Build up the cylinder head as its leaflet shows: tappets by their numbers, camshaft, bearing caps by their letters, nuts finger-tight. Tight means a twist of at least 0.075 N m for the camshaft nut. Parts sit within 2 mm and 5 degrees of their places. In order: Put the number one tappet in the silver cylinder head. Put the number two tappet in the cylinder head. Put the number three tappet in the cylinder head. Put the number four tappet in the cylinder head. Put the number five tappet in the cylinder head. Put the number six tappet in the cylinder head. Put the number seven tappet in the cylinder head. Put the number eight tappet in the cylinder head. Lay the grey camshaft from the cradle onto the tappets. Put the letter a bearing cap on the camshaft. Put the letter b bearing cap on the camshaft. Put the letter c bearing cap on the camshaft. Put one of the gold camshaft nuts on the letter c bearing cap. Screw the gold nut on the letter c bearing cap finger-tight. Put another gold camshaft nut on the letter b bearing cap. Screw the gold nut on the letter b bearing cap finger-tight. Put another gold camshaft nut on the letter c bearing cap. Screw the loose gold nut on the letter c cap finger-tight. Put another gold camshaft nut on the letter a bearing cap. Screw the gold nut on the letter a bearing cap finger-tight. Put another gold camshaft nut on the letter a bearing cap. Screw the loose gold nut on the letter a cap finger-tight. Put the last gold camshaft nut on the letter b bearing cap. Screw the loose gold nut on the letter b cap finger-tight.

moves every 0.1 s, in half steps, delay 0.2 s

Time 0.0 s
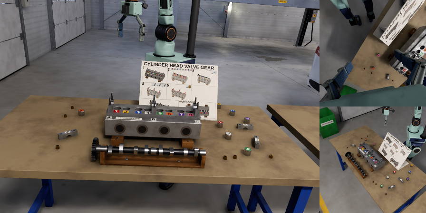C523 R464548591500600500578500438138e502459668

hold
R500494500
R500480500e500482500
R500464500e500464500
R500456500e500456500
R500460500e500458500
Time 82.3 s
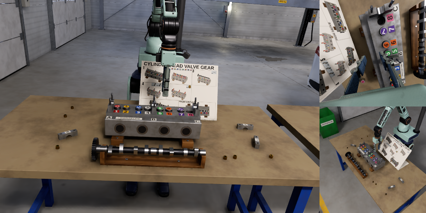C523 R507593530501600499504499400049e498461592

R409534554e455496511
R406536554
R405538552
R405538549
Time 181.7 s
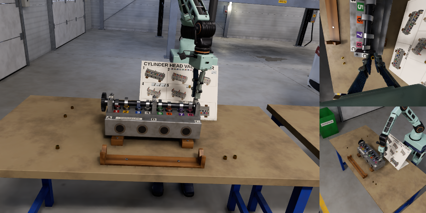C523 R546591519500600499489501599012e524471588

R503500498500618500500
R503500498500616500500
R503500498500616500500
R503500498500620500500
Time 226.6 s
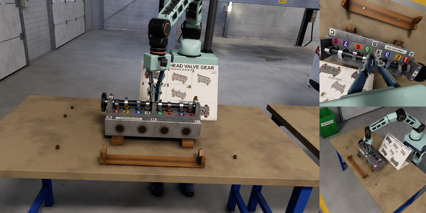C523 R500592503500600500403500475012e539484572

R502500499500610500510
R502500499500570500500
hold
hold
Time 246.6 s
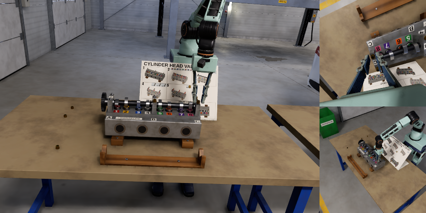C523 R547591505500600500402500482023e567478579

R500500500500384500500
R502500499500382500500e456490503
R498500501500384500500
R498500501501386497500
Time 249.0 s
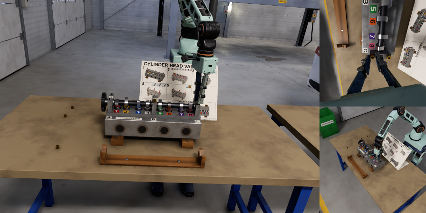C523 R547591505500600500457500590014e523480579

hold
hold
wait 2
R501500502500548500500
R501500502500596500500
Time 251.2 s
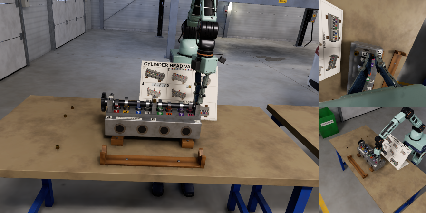C523 R547591505501600500530500405012e552475579

R500500500501618502500
R500500500500616500500e529504500
R500500500498616501500
R500500500501618502500
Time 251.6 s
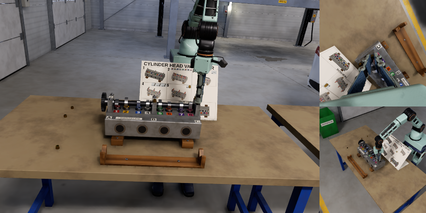C523 R547591505501600500438501421012e559476579

R500500500501616502500
R500500500501610502510
R500498500500568500500
R501498502500526500500
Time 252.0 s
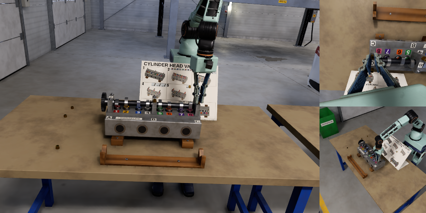C523 R547591505501600500401501486012e567478578

hold
R500502500499492503500
R499502498500450500500
R500500500500406500500
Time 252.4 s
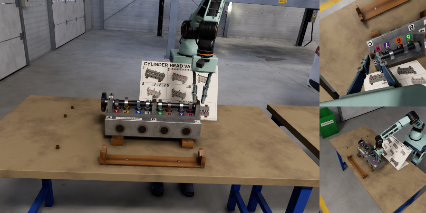C523 R547591505501600500400501506023e568478579

R497498499500388500500
R501500502500384500500
R500500500500386500500
R500500500500382500500e458492502
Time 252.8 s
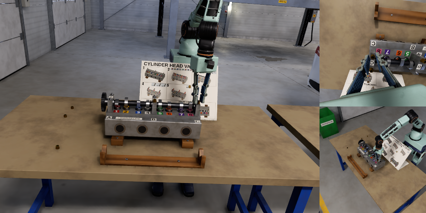C523 R547591505500600500418500443023e561476579

R500500500500382500500
R500500500500382500500
R500500500502382499500
R500500500502384499500
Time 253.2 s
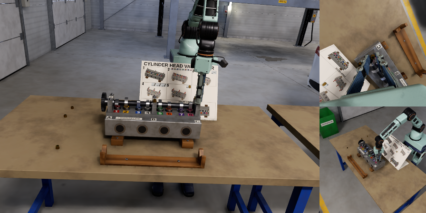C523 R547591505500600500491500400023e553475579

R498500501500382500500
R500500500499382498500
R500500500500384500500
R500502500500384500500
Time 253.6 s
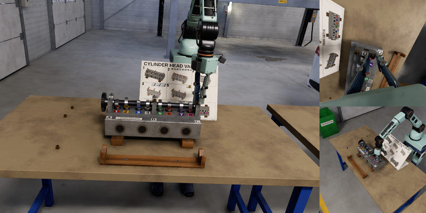C523 R547591505500600499578499438023e546474579

R500500500502384499500
R500500500502382499500
R500500500500382500500
R500500500500384500500
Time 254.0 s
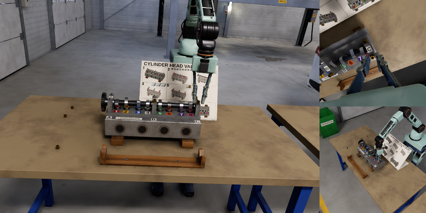C523 R547591505500600500600500509023e539475579

R500500500500386500500
R500502500500384500500e458512499
R500502500500384500500
R500500500500384500500
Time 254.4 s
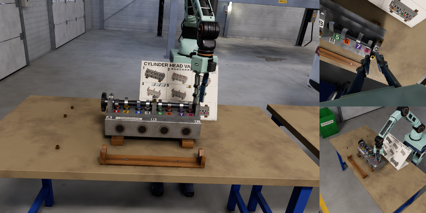C523 R547591505500600500557500582023e531477579

R500500500500384500500
R500500500502392499485
R500500500502432499500
R500500500
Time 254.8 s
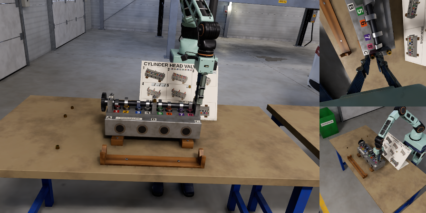C523 R547591505500600500474500597022e524480579

hold
R501500502499500498500
hold
R501500502500500500500
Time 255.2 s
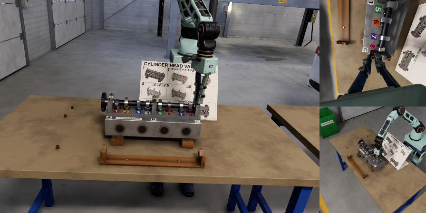C523 R547591505500600500456500590012e523481579

hold
hold
R501500502500548500500
R501500502500596500500
R501500502500614500500
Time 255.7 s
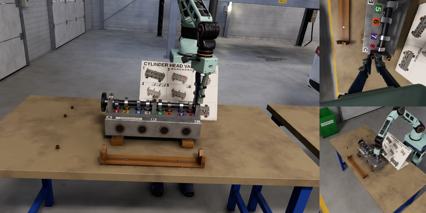C523 R547591505501600500460501592012e524480579

R500500500500618500500
R502500499501618502500
R502500499501616502500
R502500499500618500500
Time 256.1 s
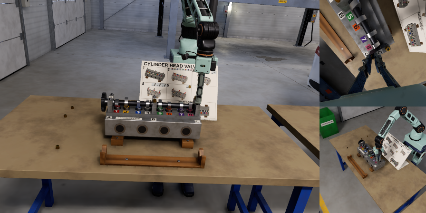C523 R547591505501600499542500591012e532477579

R500500500500618500500e527494501
R500500500500618500500
R500500500500614500500
R500500500500618500500
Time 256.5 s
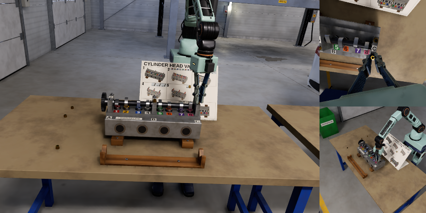C523 R547591505500600500597500526012e539475579

R500500500500618500500
R500500500500616500500
R500500500500618500500
R500500500500616500500
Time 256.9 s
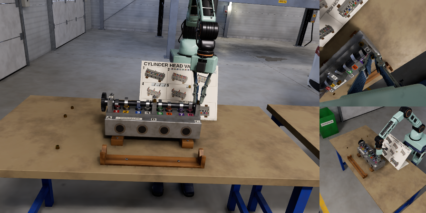C523 R547591505501600500582499442012e546475579

R500500500500618500500
R500500500501618502500
R500500500501616502500
R500500500501618502500
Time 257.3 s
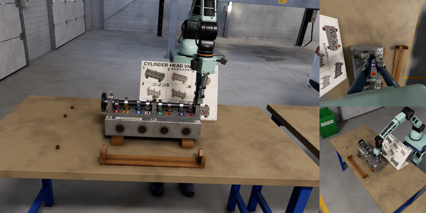C523 R547591505501600500509500400012e554475579

R500500500500618500500
R500500500500616500500e529504500
R500500500501616502500
R500500500501616502500
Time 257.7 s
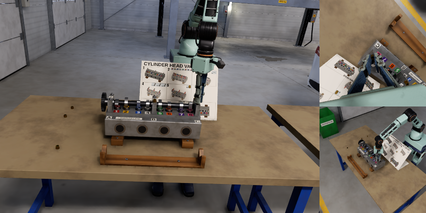C523 R547591505501600500429501430012e561476579

R500500500501608502510
R501500502500570500500
hold
hold
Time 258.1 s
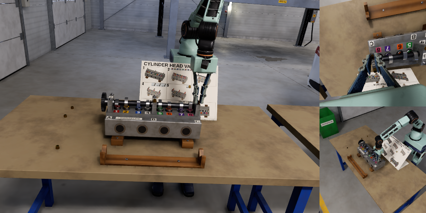C523 R547591505501600500400501502020e567478578

R500498500501492502500
R500500500501452502500
R500500500500406500500
R497500499500388500500
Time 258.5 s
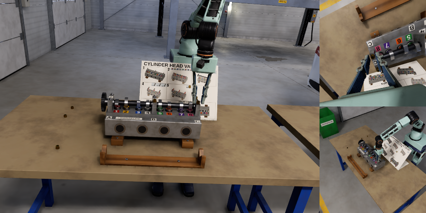C523 R547591505500600500400500500023e566478578

R498500501500384500500
R500500500499382498500
R500500500499384498500
R500500500500386500500
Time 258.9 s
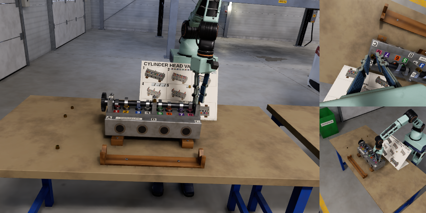C523 R547591505500600500442500419023e559476579

R502500499500384500500
R500500500500384500500e458498502
R498500501500382500500
R500500500500384500500
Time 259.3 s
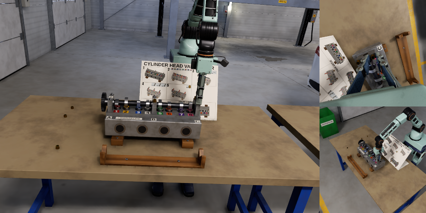C523 R547591505500600500524500403023e551475579

R502500499502382499500
R500500500502384499500
R498500501500384500500
R500500500500384500500
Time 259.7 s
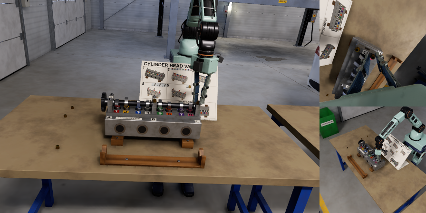C523 R547591505500600500585500447023e544475579

R502500499500384500500
R499500498500382500500
R498502501502382499500
R501502502502384499500
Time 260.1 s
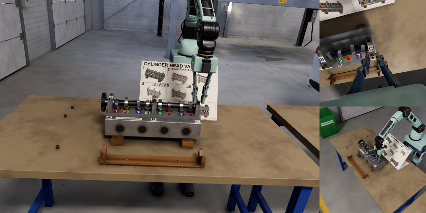C523 R547591505500600500595500530023e537476579

R500500500500382500500
R500500500499382498500
R500500500500386500500e458514499
R500502500500382500500
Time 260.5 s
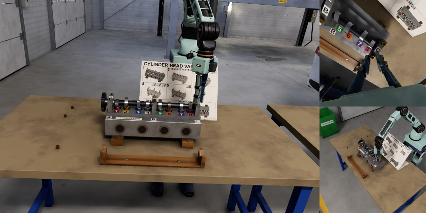C523 R547591505500600500529500596023e530478579

R500500500500392500485
R500500500500430500500
hold
hold
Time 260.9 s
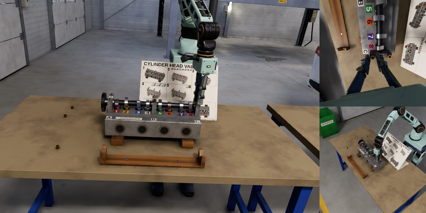C523 R547591505500600499460501592018e523481579

hold
hold
hold
hold
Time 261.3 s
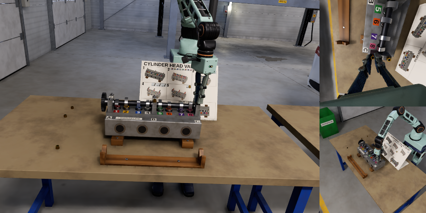C523 R547591505500600499456501590012e523481579

R501500502500548500500
R501500502500596500500
R501500502500614500500
R500500500500616500500
R500500500502616499500
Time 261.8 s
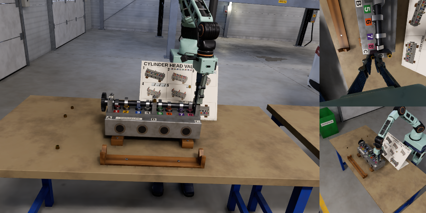C523 R547591505500600499501501600012e528478579

R500500500500616500500
R500500500500614500500
R500500500501616502500
R500500500501616502500
